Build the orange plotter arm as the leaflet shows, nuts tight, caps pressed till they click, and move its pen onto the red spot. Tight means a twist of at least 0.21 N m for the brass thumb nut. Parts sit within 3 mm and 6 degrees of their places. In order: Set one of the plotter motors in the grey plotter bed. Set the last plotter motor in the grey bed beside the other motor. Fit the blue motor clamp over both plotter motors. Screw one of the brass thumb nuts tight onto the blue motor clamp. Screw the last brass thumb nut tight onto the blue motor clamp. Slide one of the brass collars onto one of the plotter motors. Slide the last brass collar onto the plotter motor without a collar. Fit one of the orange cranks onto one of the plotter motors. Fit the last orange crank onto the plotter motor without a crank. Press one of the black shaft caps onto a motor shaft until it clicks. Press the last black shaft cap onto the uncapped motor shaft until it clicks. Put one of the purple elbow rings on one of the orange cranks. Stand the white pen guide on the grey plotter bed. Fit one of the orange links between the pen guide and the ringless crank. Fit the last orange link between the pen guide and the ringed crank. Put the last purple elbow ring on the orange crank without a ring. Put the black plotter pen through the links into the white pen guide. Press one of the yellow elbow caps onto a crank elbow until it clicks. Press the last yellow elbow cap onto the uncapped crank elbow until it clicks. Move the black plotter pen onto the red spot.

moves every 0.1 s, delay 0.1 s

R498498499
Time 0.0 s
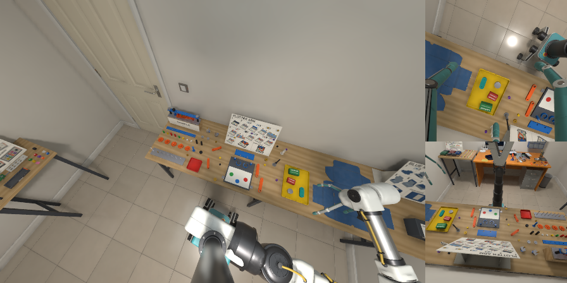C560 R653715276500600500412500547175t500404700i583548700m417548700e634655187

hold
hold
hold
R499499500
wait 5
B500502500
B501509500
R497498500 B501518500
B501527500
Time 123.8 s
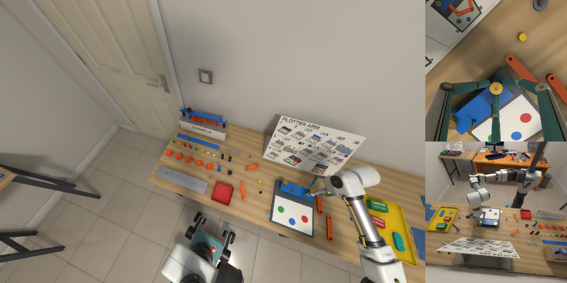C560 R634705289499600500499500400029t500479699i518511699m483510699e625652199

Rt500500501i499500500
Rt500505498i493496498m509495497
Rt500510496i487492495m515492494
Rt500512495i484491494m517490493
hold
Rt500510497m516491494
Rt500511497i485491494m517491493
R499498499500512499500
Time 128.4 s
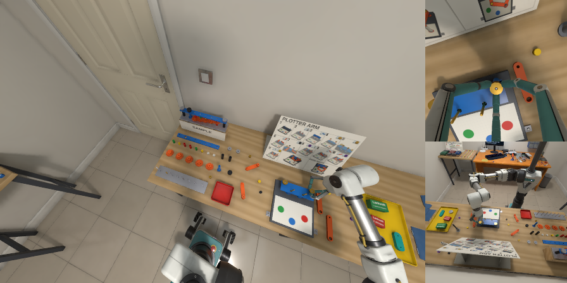C560 R633706289500600500539500408023t500483698i515509698m485509699e625651199

R499494499500497500500t500499500i501501500m499501500
R499493500500489500500t500498500i501501500m499501500
R499494500500469500500t500498500i501501500m498501500
R499496500500448500500t500497500i503502500m497502500
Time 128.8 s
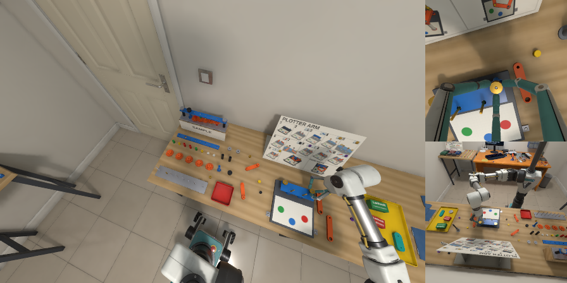C560 R634704289500600500545500411027t500480698i517510699m483510699e625649198

R499498500500433500500t500498500i502501500m498501500e500501502
R499498500500426500500t500498500i503501500m497502500
R499498500500423500500t500498500
R499498499500422500500t500497501m498501500
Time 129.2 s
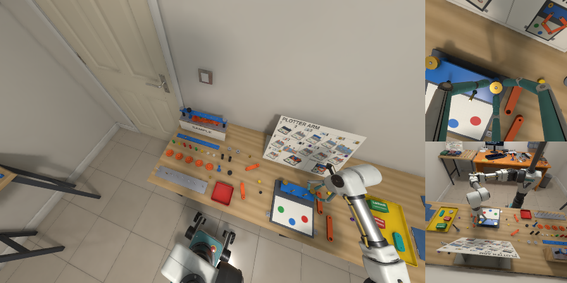C560 R634704289499600500593501463034t500477699i520512699m480512699e625649199

R499499499500422500500i501501501e500502501
R499498500500422500500m499500500
R499498500500422500500
R499498500500422500500e500501502
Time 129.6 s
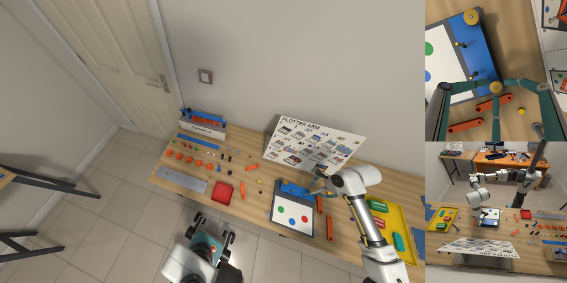C560 R634704289500600499582501557038t500475699i522513700m478512699e625650199

R498499500500422500500
R498499499500422500500
R498498499500422500500
R499498499500422500500e500501501
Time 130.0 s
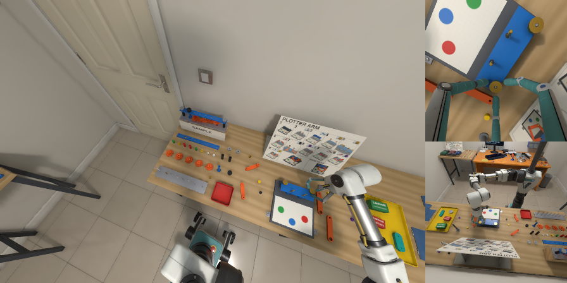C560 R634704289500600500520500598038t500475699i522513700m478512699e625650199

R499498499500422500500
R498498500500422500500
R498499500500422500500e500501501
R498499500500422500500
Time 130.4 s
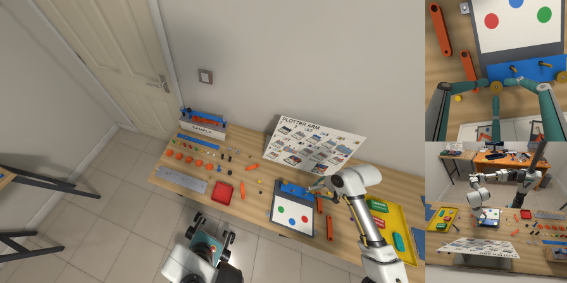C560 R634704289500600500430500572038t500475699i522513700m478512699e625651199

R499498500500422500500
R499498499500422500500
R499498499500422499500e500501499
R498498499500422499500
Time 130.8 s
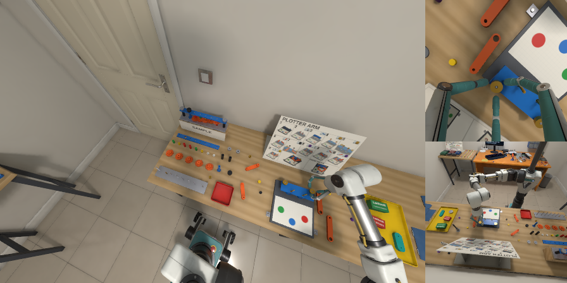C560 R634704289500600500400500493038t500475699i522513700m478512699e625651199

R498498499500422500500
R499498500500422500500
R499500500500422500500e500501500
R499501500501425500500
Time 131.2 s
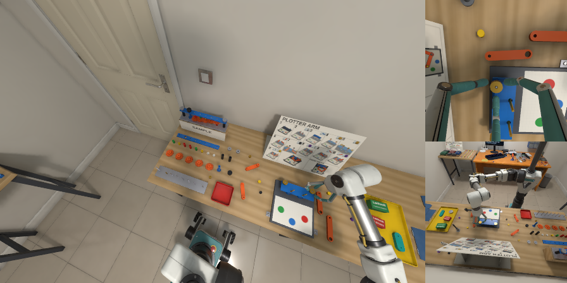C560 R634704289500600500433500426038t500475699i522513700m478512699e625652199

R498502499501438500500
R499504499500455500500
R499504499500474500500
hold
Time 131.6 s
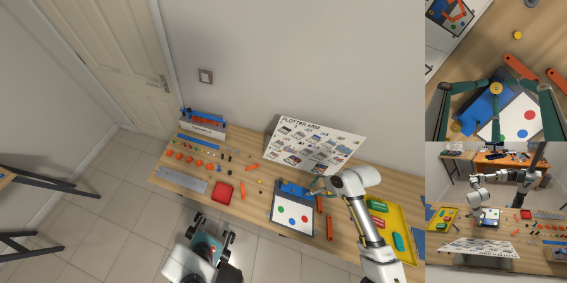C560 R634705289500600500493500400038t500475699i522513700m479512699e625652199

Rm499501500
hold
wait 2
Rt500505500i495497500m504498500
hold
